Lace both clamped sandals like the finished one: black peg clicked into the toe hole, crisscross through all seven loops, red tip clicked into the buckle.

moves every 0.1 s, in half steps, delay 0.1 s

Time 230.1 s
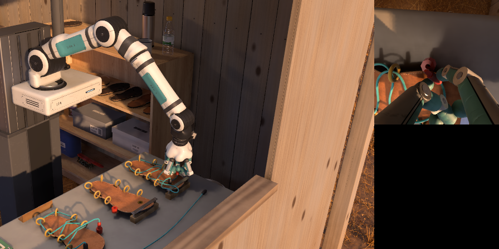C525 R509732629498598521506521402036t500525607i512496648m516522608r484521608l488496648e441604651

Rt500500501i497501500
Ri496501499l505500499
Rt500500502i495502498l506500498
Rt500500502i493502497l507500497
Ri492502496l509500496
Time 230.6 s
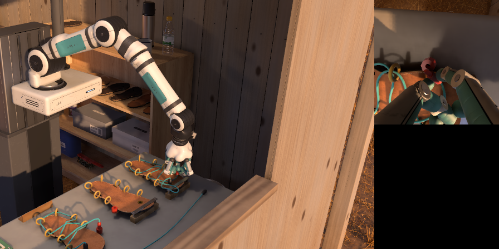C525 R509732629498598521506521402037t500525608i511497649m516522608r484522608l489497649e441604651

hold
hold
R498496497
R498492497
R498492497t500500499i495501497l503501498
Ri494500497l504501498
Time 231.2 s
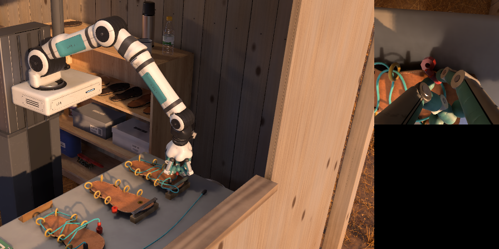C525 R509731629498598521506521402037t500525608i511497649m516522608r484522608l489497649e441603651

Rt500499500i492500496
Rt500500501i491499496l506501497
R496498498499504498500l508500496
R490496492493520497500t500500499l509500496
R482496485486538498500
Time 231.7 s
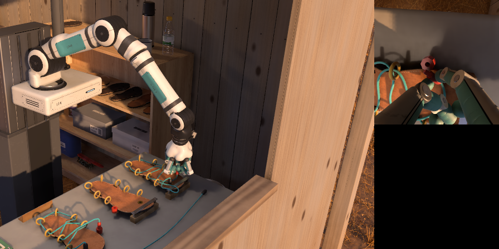C525 R509731628499598520503520402037t500525608i510496648m516522608r484522608l488497649e440602651

R481494487482546498500
R481496491480546502500
R484498494477546506500
R486500498477544509500
R487500499476544512500
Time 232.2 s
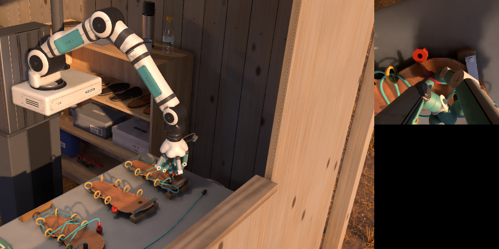C525 R505731625502600501463502407037t500525607i510496648m516522608r484522608l488496649e438596656

R490500500478544513500
R491502501479544515500
R491502501482542515500
R493504500488528511500
R496506498
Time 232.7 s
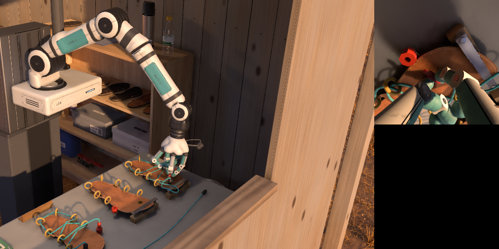C525 R503732625486598485432480429037t500525607i510496648m516522608r484522608l488496649e443599660

R497504500
hold
Ri497502498
Ri496503497l507500497
Rt500500501i501501499l497498500
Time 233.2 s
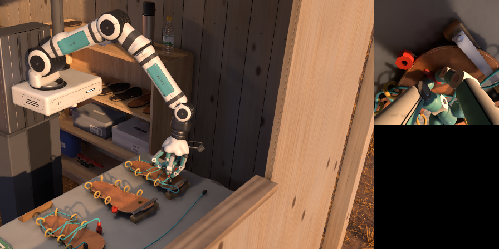C525 R503732625485598484431478431037t500525607i511497648m516522608r484522608l489497649e443600660

Rt500500502i502499500
Ri502496500
Rt500500502i501495501l497498500
Rt500500499i500497500l497498500
Ri499499501l497498500
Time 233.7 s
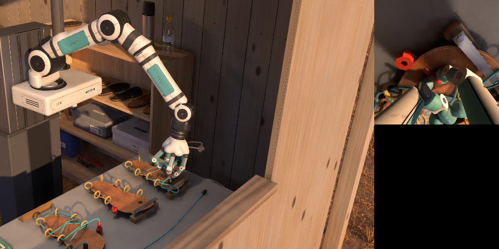C525 R503733625485598484431478431037t500525608i513495648m516522608r484522608l487496648e443600660

Ri497501500l497499500
Rt500500499
Ri497502499l499500499
Rt500500501i498502499l501501499
Ri499502499l501501499
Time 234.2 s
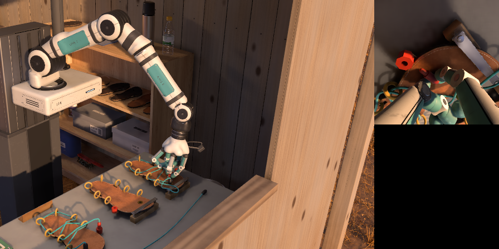C525 R503733625485598484431478431037t500525606i511495648m516522608r484522608l484494648e443600660

Rt500500502i502500500
Rt500500502i503499500
hold
Rt500499499i503498500
Rt500499499i503499500
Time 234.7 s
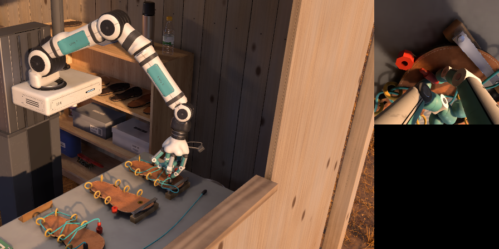C525 R503733625485598484431478431037t500526608i512496648m516522608r484522608l484495647e443600660

R499496498i504499500
R499494498t500500499
Ri501500499
Rt500500501
hold
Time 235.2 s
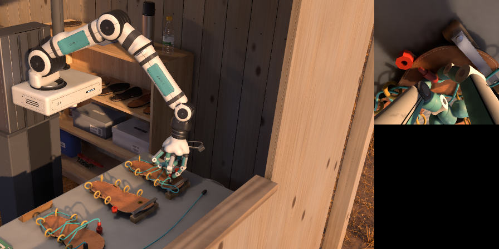C525 R503732625485598484431478431037t500525606i516495647m516522608r484521608l484495647e443600660

Rt500500502
Rt500500502
hold
Rt500500499
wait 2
Rt500500499
hold
Rt500500501
hold
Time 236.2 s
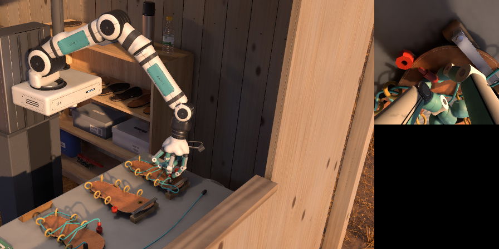C525 R503732625485598484431478431037t500525607i515495647m516522608r484521608l484495647e443600660

Rt500500502
hold
hold
R496498501510498490500t500499499
R494498502519496482500
R492496499524494478500
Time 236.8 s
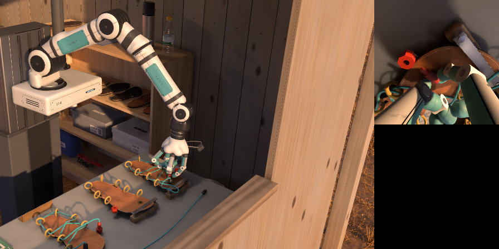C525 R503732625492599491431487429037t500525607i515495647m516522608r484521608l484495647e441598659

R493498500524494478500t500500499
R494498499524496478500
R494500499522496479500t500500501
R497502500515496487500
R497504500t500500502
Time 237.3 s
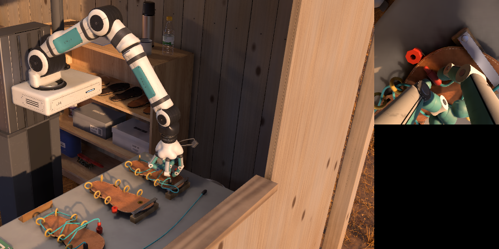C525 R502733626509599510435513426037t500525607i515495647m516522608r484522608l484495647e436595653

R498504501502500499500t500500502
R497500500
Rt500500499
hold
hold
Rt500500499
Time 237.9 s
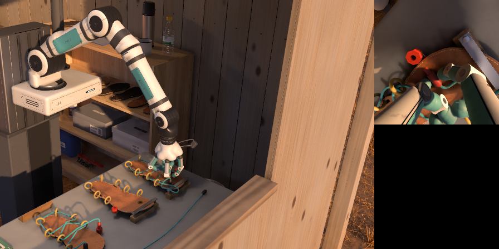C525 R502733626509599510435514426037t500525607i515495647m516522608r484522608l484495647e436595652

Ri496501500l504501500
Rt500500501
hold
Rt500500502i496501500l504501500
Rt500500502
Ri497501500l503501500
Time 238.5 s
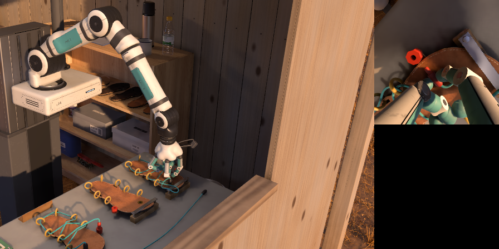C525 R502733626509599510435514426037t500525608i511496647m516522608r484522608l488496648e436595652

Rt500500499i497501499l503501500
Rt500499499i497501499l504502499
Rl505502499
Rt500500499i496501499l507502497
Rl508502496
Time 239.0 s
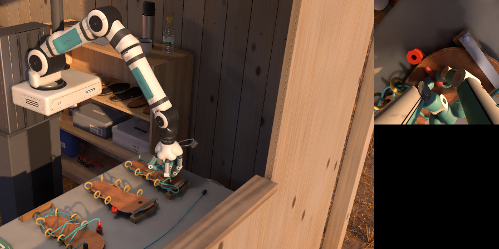C525 R502733626509599511435514426037t500525607i511497648m516522608r484521608l489497649e436595652

hold
hold
R497500500t500500502i495501497
R497498500i493501497
R497492500t500499499i492501496
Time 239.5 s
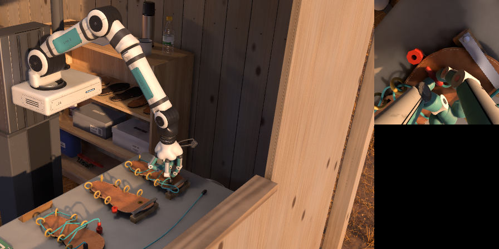C525 R502733626509599511435514426037t500526607i511497649m516522608r484522608l490497648e436595652

R497486500t500499499i491500496
R497488500i491499496l507502496
hold
hold
R499498498
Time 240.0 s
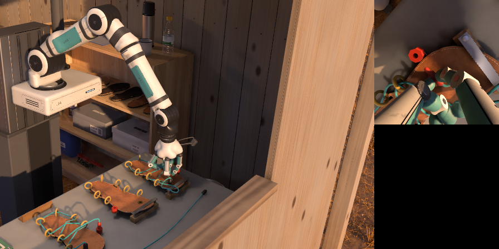C525 R502731626509599510435514426036t500525606i510496648m516522608r484522608l489498648e435594653

R500496500498502501500
R507486507493508505500
R515474514487514509500
R521470519482512515500
R522472521475506520500
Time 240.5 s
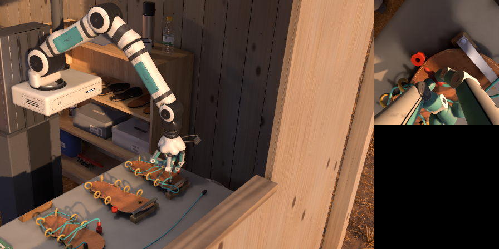C525 R505727628503600502429503430036t500525606i510496648m516522608r484522608l489498648e437593657

R522474521470496523500
R518478519468488525500
R515482518466484524500
R513484518464482522500
R511488519466480521500
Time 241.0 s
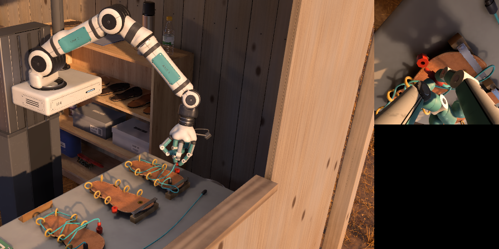C525 R510722633483594471439467428036t500525606i510496648m516522608r484522608l489498648e444597669

R509490516468480520500
R506494515467478519500
R503496515465476517500
R501498512466474514500
R499498508466472511500
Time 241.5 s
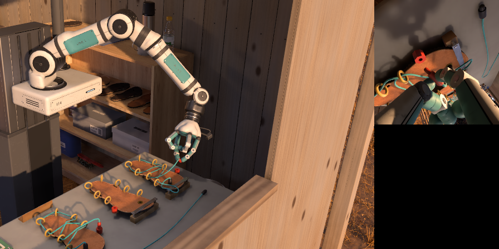C525 R512720636478577440462437432036t500525606i510496648m516522608r484522608l489498648e449604680

R495502506468472510500
R491506504469470507500
R487508499469468505500
R484510499471468503500
R483514500468470503500
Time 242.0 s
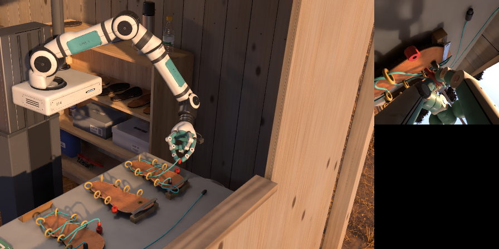C525 R511721636494556417484417446036t500525606i510496648m516522608r484522608l489498648e451606687

R485518503465474503500
R490522507466482500500
R494522509469492497500
R496514508479496498500
hold
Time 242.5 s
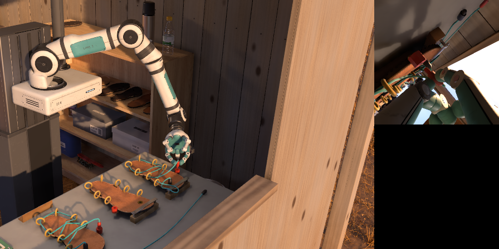C525 R509726637506531405491405469036t500525606i510496648m516522608r484522608l489498648e456617693

hold
hold
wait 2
R498498497
R498498497500502500500
hold
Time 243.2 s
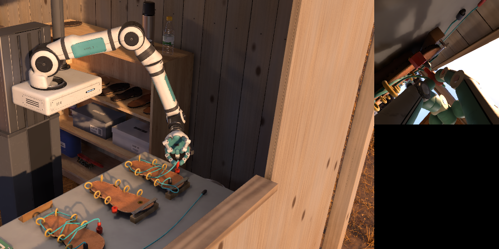C525 R509726637507530405491405469036t500525606i510496648m516522608r484522608l489498648e456618693

hold
R498504504490500497500
R497512510484498494500
R496512508487498495500
R497506502493500497500
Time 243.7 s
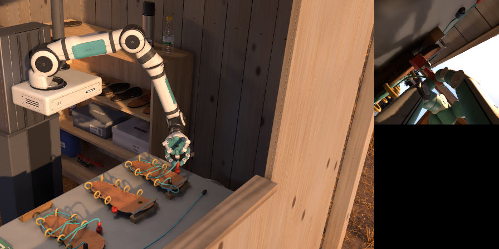C525 R509728638507523403489404476036t500525606i510496648m516522608r484522608l489498648e457623695

R497504500
R497504500
R497502500
hold
hold
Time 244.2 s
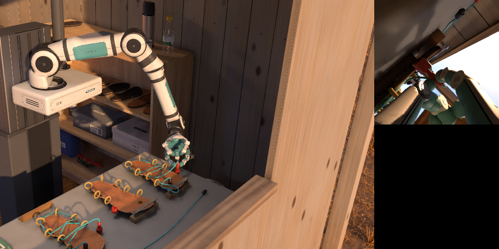C525 R509729638507521403488403478036t500525606i510497648m516522608r484522608l489499648e458625695

hold
R497500500
R497502500
hold
hold
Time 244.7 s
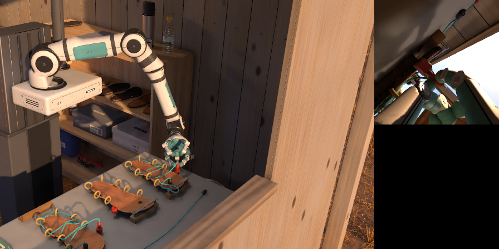C525 R509729638507521403488403478036t500525606i510498648m516522608r484522608l489500648e458625695

hold
Ri504499500l496499500
hold
Rt500500501
Rt500500502i503498500l497498500
Rt500500503i503498500l497497500
Rt500500502i503498500l498496500
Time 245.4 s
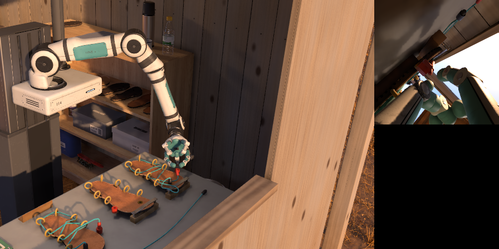C525 R509729638507521403488403478037t500525608i513496648m516522608r484522608l486499647e458625695

Rt500500498i502499500l499497499
Rt500500498i501500499
Ri500500499
hold
hold
R496494498511496509500t500500501
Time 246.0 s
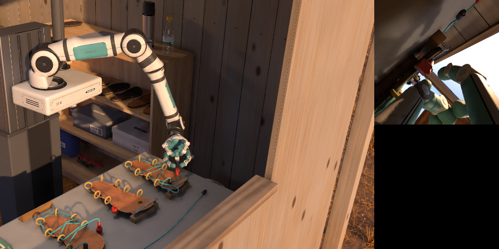C525 R509729638507521403488403478037t500525606i515495647m516522608r484522608l485495646e458625695

R498490497523494516500
R498486497527494518500t500500502
R498486497530494518500t500500502
R499486491539494514500
R498484487550496509500t500500499
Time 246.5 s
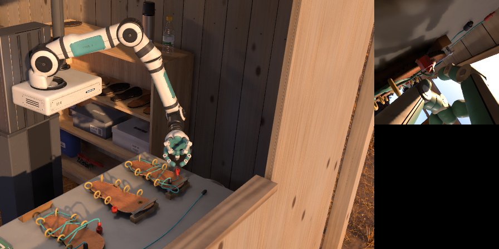C525 R509728638507547412504412453037t500525608i515495647m516522608r484522608l484495646e453610690

R497484482555498505500
R497486482557500504500
R497490482558500506500t500500499
R499490481555500505500
R500492483546500502500t500500501
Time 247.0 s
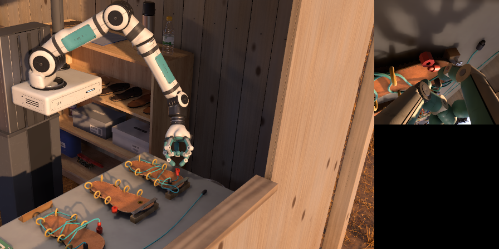C525 R509726634504584446508446416037t500525606i515495647m516522608r484522608l484495646e443593677

R498496487536500502500
R498498490529500504500t500500502
R498498490529500504500t500500502
R496500488528500502500
R496500488528500502500t500499499
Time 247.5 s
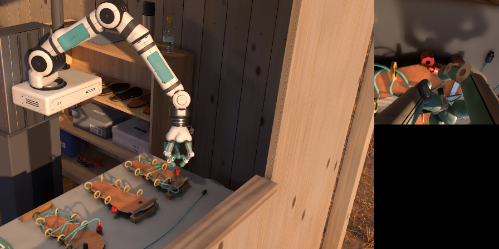C525 R509726632503596472509472404037t500526608i515495647m516522608r484522608l484495646e440592668

R498502490528500502500t500499499
R498502490529500504500
R497504485539500504500t500500499
R497506482547500504500
R500504486534498503500t500500501
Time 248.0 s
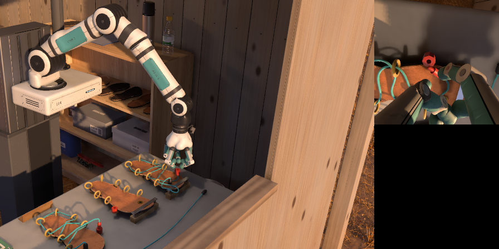C525 R509727629499600504509504400037t500525607i515495647m516522608r484521608l484495646e440597657

R498500494514498500500
Rt500500502
Rt500500502
hold
Rt500500498
